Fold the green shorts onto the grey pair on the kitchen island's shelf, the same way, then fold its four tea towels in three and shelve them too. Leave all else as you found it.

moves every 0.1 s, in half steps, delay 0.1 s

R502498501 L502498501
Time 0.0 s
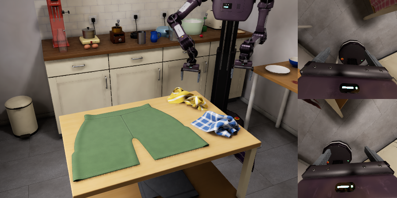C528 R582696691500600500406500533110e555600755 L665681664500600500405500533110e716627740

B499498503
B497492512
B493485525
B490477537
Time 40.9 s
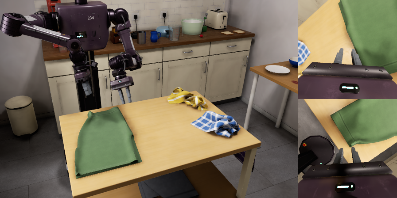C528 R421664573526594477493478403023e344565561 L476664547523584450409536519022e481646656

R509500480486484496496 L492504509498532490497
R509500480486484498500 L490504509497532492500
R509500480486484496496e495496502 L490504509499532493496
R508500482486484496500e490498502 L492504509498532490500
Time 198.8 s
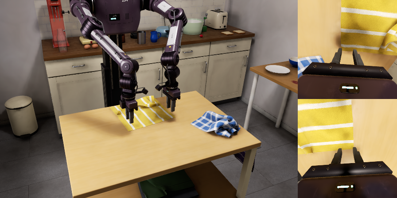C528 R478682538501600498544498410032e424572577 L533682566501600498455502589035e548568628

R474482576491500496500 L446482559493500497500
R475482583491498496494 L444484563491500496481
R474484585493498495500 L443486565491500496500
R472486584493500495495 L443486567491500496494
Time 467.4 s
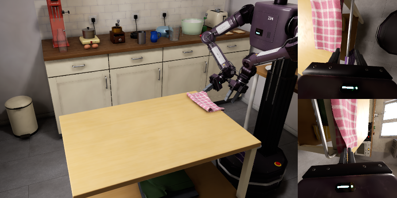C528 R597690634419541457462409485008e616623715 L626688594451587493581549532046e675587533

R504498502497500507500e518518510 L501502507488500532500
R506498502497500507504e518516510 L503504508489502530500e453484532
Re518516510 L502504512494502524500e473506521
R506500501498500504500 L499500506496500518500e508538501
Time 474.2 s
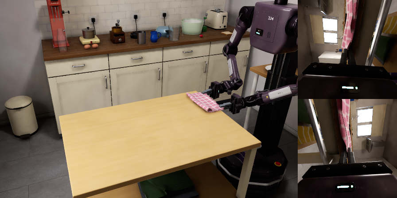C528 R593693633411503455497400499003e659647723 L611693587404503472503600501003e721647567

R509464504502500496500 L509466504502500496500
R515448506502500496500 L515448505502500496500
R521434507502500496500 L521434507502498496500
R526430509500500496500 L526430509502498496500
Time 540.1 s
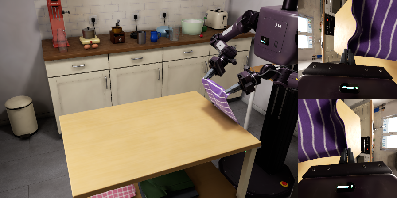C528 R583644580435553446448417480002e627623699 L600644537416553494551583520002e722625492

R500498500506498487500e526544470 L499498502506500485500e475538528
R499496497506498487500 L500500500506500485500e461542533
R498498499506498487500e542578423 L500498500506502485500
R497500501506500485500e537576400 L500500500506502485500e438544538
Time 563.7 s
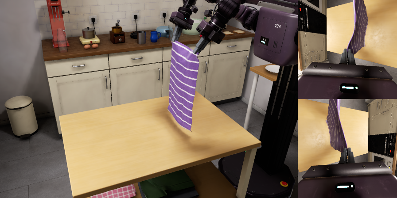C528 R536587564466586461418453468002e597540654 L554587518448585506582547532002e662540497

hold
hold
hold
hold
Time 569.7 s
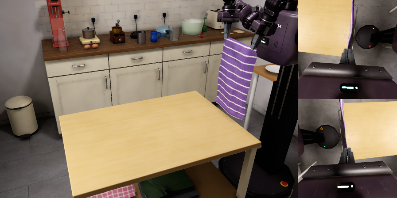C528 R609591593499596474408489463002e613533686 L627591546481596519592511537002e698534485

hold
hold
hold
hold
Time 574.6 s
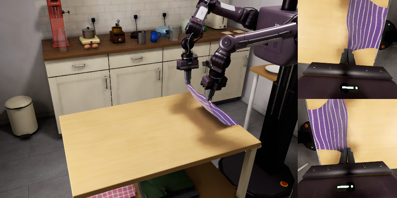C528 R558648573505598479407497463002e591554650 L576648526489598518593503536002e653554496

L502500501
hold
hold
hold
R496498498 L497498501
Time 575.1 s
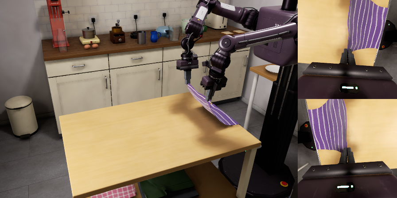C528 R558648573505598479407497463002e591554650 L576648526489598518593503536002e653554496

R491498496499500502500e501498483 L490498498499500502500
R485500494 L483498493
R479498493499500502500 L480498491499500502500
R477500492498500504500 L478498490e483502519
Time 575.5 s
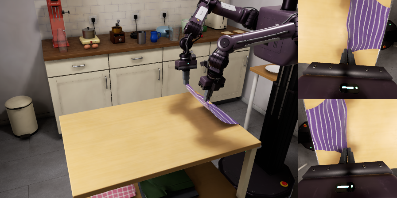C528 R554648571504598479407496463002e591554647 L572648525488598517593505536002e651554498

R477498492 L477498492500498504500e483500519
R477498492501500503500 L477496492e481506518
R480498491501500503500 L480496491499500502500e479514517
R483500493499500502500 L483498493499500502500e482512516
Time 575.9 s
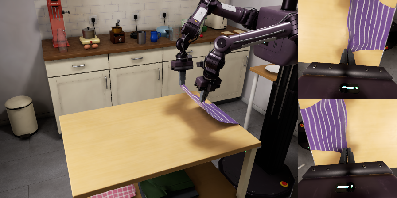C528 R548648569502598479407494463002e591555643 L566648523486598517593506537002e649555500

R489500495499500502500 L489500495
L496498500499500502500
hold
hold
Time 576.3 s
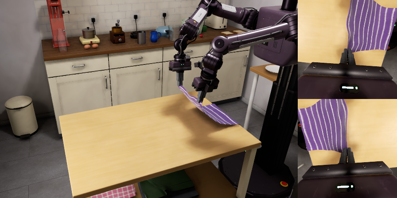C528 R547648568501598478407493463002e591556642 L565648522486597517593507537002e648555501

hold
R502498501
hold
hold
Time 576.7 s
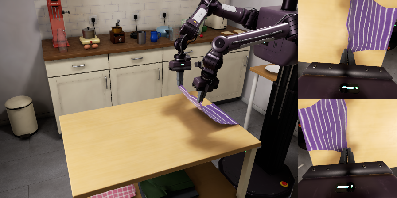C528 R546648568501598478407493463002e591556642 L565648522485597517593507537002e648555501

hold
hold
hold
hold
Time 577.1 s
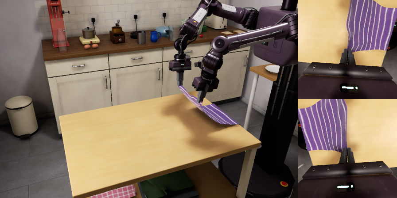C528 R547648568501598478407493463002e591556642 L565648522485597517593507537002e648555501

hold
hold
hold
hold
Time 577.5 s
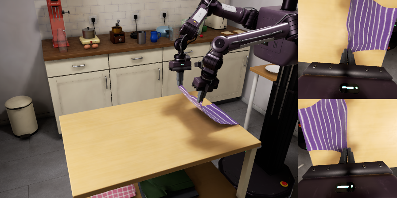C528 R546648568501598478407493463002e591556642 L565648522485597517593507537002e648555501

hold
hold
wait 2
R494498499499500502500 L494500498
R485500495 L485500494499500502500
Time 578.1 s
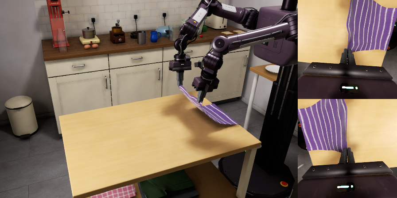C528 R545648568500598478407492463002e591556641 L563648522485597517593508537002e647555502

R481500494498500504500 L482502492
R482500492 L482500492498500504500
R481500494498502504500 L482500492e483520514
R485500495 L483500493e483524514
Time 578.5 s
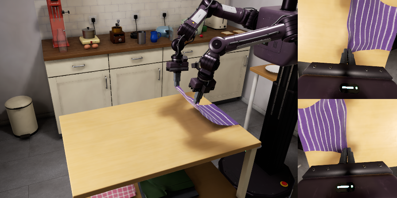C528 R540649566498597477407490464002e591557638 L559649519484597516593510537002e645558504

R493498497499500502500 L493500497499500502500
hold
hold
hold
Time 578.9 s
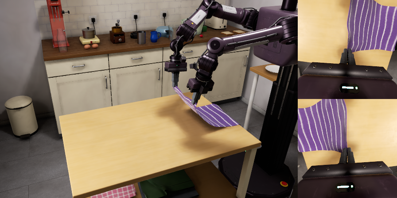C528 R540649565498597477407489464002e591558637 L558649519483597516593510536002e644559504

R501498503
hold
hold
hold
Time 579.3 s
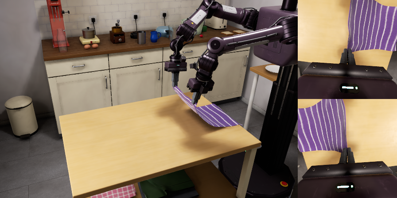C528 R539649565498597477407489464002e591558637 L558649519483597516593510536002e644559504

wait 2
R504498502
hold
R507502505 L507500503
R514506508499500502500 L515506506
R522512514498500504500 L525512513498500504500
R531518520498500504500 L535518520498500506500
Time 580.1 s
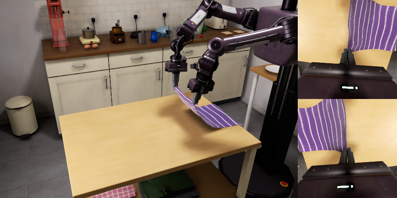C528 R542650567496597476408488464002e590558641 L560651521482597515592512536002e646559502

R535524524498500506500 L538522523498500506500
R538528523497500507500 L539526521498500506500
R535532520497500507500 L537530520495500507500
R532534516497500512500e498508525 L534534517493500510500
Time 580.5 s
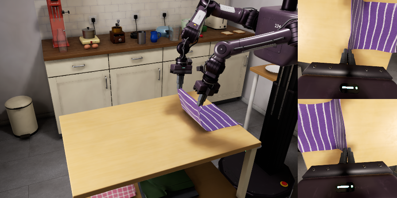C528 R548656571492596475408483464002e589559650 L567655525478597513592516536002e651560495

R533534514498500514500 L534536513492500514500
R531534514497500516500 L534536513492500514500
R531536514497500516500 L532534512492498514500
R531538514495502515500e495532522 L530536511491498516500
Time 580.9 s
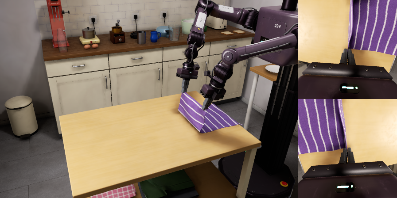C528 R555664574482594473411472465002e589561656 L574664528469595507590527535002e655563491

R530538511495500517500e495538522 L529538513491500516500e512530483
R530536511495500517500e496538520 L529536513493500517500e512538483
R530534511495500517500e498540521 L530536511492500518500
R530534511494500519500e498540519 L530536511492500518500
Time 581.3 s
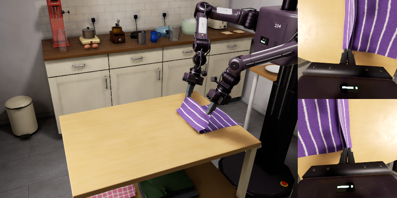C528 R561672576470590469415460467002e588569661 L580672530458591501585540534002e658570487

R530536511494500519500e500542515 L529534513492500518500e511544485
R531536514494502519500e501548518 L529534513492498518500e515550487
R530534511494502519500e504554521 L532536512491498520500e513548490
R530532511493500521500e506554522 L530534511490500522500e517548490
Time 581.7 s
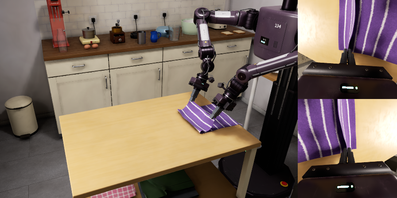C528 R568680579457583466421447469002e589579666 L586680533446584495579553531002e662579484

R532534512492500523500e507552518 L530532511490500522500e518550493
R532534512492500523500e508548512 L531532514490500522500e514550497
R528528510493500521500e506540502 L528530512491498520500e506540502
R522522510494502515500e503528493 L523524508494498515500e497528507
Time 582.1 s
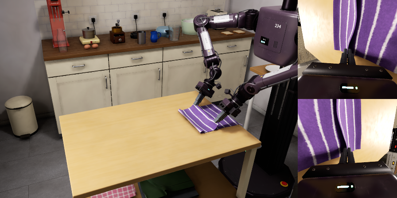C528 R574688581444573462431433473002e590590669 L593688535433574489569567527002e665589483

R515514506496502509500e500516489 L515512505495500511500e495516507
R506504502498500506500e501506494 L507504503e494506504
R502500501
hold
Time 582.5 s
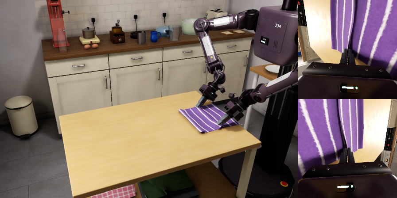C528 R576690582439569461435428475002e590592668 L595690536429569487565572525002e664591484

hold
R502498501500500500508 L502498501500500500510
R500496500 L500496500500500500508
R498492499500500500520e505508513 L498492499500500500520e511508494
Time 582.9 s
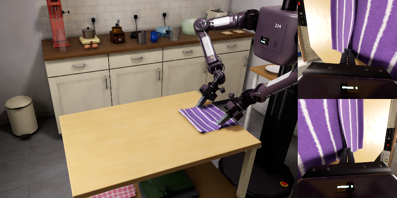C528 R576690582439569461435428475002e590592668 L595690536429569487565572525003e664591484

R496490498e507512518 L496490498e517510492
R498490499e506510516 L498490499e517510492
Re506508511 Le514510493
R506498502 L504498502
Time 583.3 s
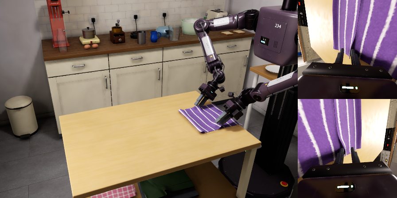C528 R575689582439569461435428475022e592594671 L595689536429569487565572526022e668593482

R509498504 L510498502e511508496
R513498506 L515498505e515514496
R518498508e505508509 L519498506e513512495
R524498510500500500503e508514512 L524498510500500500503e512510497
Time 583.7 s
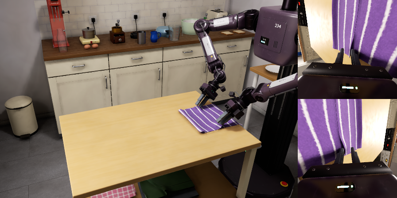C528 R578689583439569461435428474022e592594673 L597688537429569487565572526022e670595481

R528498512499500502500e508514512 L528498512499500502500e515512496
R534496513499500502506e509516510 L529496513500500504506e514516497
R545496517498500504500e508518508 L540496518500500504500e513520499
R554494521498500506508e502516494 L550496522498500506504e505520504
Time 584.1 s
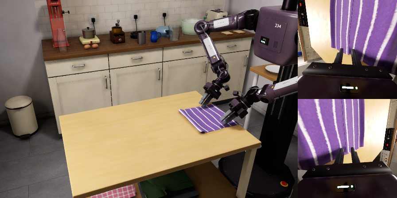C528 R585688586438568460436427475028e594597675 L604688540428568487564573526028e673598481

R552496521497500507500e492508468 L550496522497500507500
R545498517497500507500e485506443 L542496518497500507500
R537498514496500509500e499532456 L535498515496500509500e458522532
R528498510496500509500e517558481 L528498512496500509500e484544528
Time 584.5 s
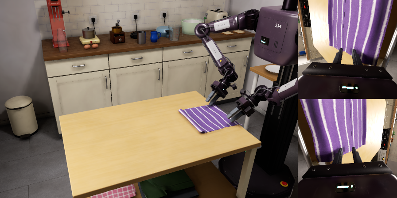C528 R595687589435564458440424476030e593601667 L613687544424564486560576524030e666601486

R525498513498500510500e523560488 L526498509496500509500e501552522
R524496510498500510500e521552483 L525498509496500509500e505550524
R529500504495500507500e537562510 L523498512498500510500e525556517
R527500503494500508500e571582568 L521498511498498510500e573570503
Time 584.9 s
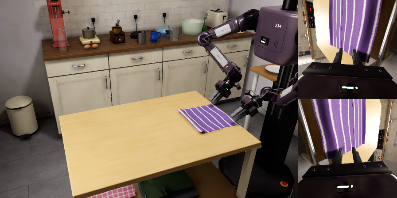C528 R602687591432559456445420478030e598614666 L619687546420558485555581522030e669613490

R521498511495502511500e596584594 L524498510496498509500e614578499
R522496519496502514500e598568580 L529498508495500511500e624570506
R528496516496500514500e588552558 L532498507494500513500e609554515
R529498513494500513500e581540544 L531498509494500515500e593542523
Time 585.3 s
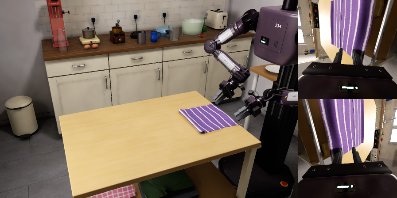C528 R607687594426551456452414481030e619630683 L625687548416551482548586519030e693628492

R536502513492500518500e591538537 L537502514492500518500e594540534
R547508518490500524500e604538532 L547508518492500523500e603540545
R554514521489500526500e601532524 L552514521491500526500e596534550
R550520520491500526500e593526512 L552520521489500526500e579528554
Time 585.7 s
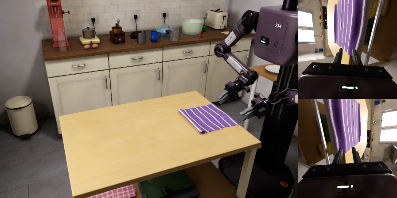C528 R615689598420537453465407486030e640637690 L633689551409537479535593514030e714636501

R536522513493500521500e573518503 L537522514491500520500e556520546
R519524506494500513500e551512498 L518524508496500514500e535512535
R508518501e527506499 L507518503499500508500e517508521
R502508501499500502500 Le506502507
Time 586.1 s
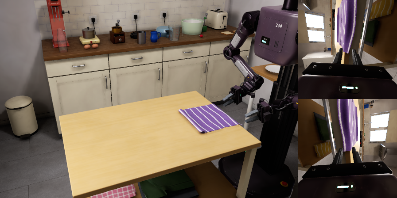C528 R621694600416526452476404490030e652640690 L639694553406525478524597509030e723640509

R500500500
hold
hold
R497502501498500504500 L496502498498500504500
R492504499496500509504e511506496 L493506497497500507504e504506511
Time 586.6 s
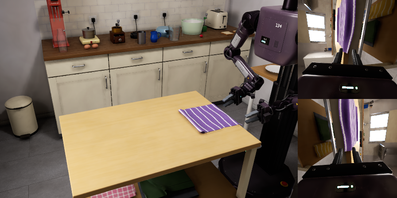C528 R620694600416525452476403490030e652641690 L639694553406525478524597509030e723640510

R484508497494500515500e521510492 L488508493494500513500e511510520
R482512496492500518500e526512485 L484510491492500518500e510512528
R479510493494500515500e524510484 L480510491494500515500e507510529
R475508491496500509500e520506489 L475506491496500509500e508506521
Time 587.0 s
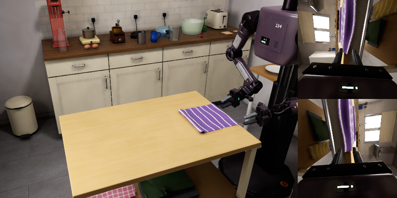C528 R616696599414513451487401495034e657643687 L635696552404514477513599505032e725642516

R472506488e516504494 L474504491e509504515
R473502486498500504500e513504495 L473502492498500504500e508504512
R479500489e511504494 L478502495e504504511
R485500494e508502497 L485500495499500502500e503502508
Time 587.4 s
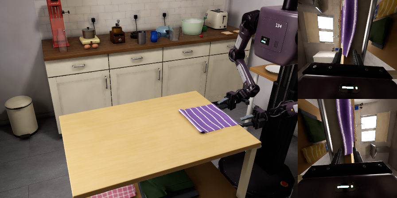C528 R610697596413509451491400497034e660644685 L629697550403510477509600503034e726643519

R493498497 L492498499
hold
L502500501
R502500501
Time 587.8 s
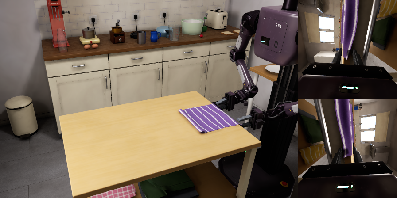C528 R609697595414509451491400497034e661644685 L627697549403509477509600503034e726643519

R502500501499500502491 L502500501500500500491
L502498501
R502498501e511500500 L502498501501500503500e508498506
R502498501502500501500 Le510500507
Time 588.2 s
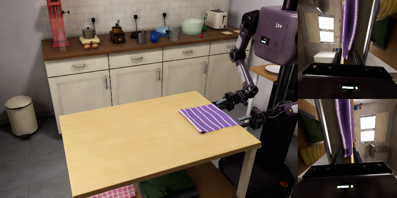C528 R609697595413508451492400497034e662644685 L627697549403509477508600503025e727643520

hold
hold
R500498500499500502491 L500498500500500500491
hold
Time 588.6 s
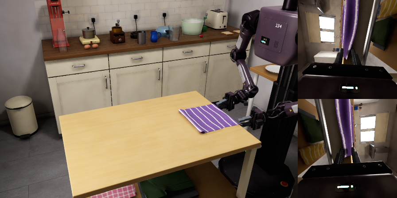C528 R609697595413508451493400497016e662644685 L627697549403508477508600504016e728644520

R502498501e513498501 L503498499e507498503
R502498501500500500492 L503498499500500500493e509496504
hold
L502498501500500500497
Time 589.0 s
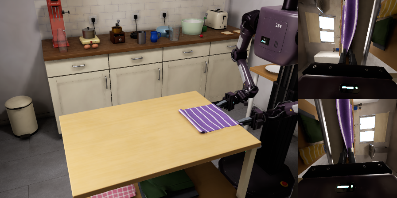C528 R609697595413508451493400497006e664644685 L628697549403509477508600504008e729643521

R502500501500500500494
hold
R502500501
hold
L500498500
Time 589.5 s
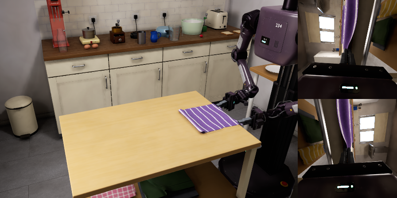C528 R609697595413507451493400497002e664644685 L628697549403509477508600504002e729643521

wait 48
R501500503 L502498501
hold
hold
hold
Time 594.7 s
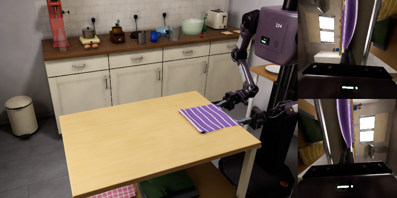C528 R609696596413507451493400497002e664644686 L628696549403509477508600504002e729643520

hold
R504496502502500494500 L504492502499500497500
R507488503504500491500 L506484502501500494500
R509480504503500488500 L509478504505500489500
R511474505505502485500 L511474505506500485500
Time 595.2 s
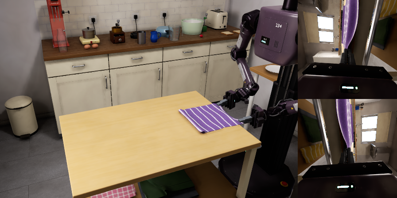C528 R610694596414514451487401495002e663642689 L629693549404514477513599505002e731641517

R514470504507502483500 L511470505507500483500
R512468503508500482500 L511470505505500483500
R509468504506500481500 L509470504506500481500
R507470503506500481500 L507470503508500482500
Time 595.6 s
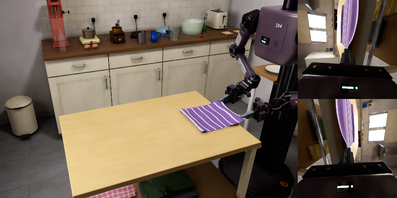C528 R613687597417528453473404490002e661638696 L631687550407528478526596510002e734636511

R506476502507500483500 L506474502506500485500
R506482502505500489500 L504482502505500489500
R504490502502500494500 L504492502
hold
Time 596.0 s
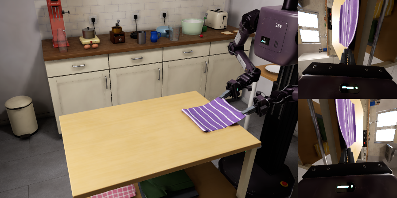C528 R613683597420538454465407486002e661635699 L632683551409537479535593514002e735634509

L502498501
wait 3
L500500500
hold
L500500500
hold
hold
B499500500
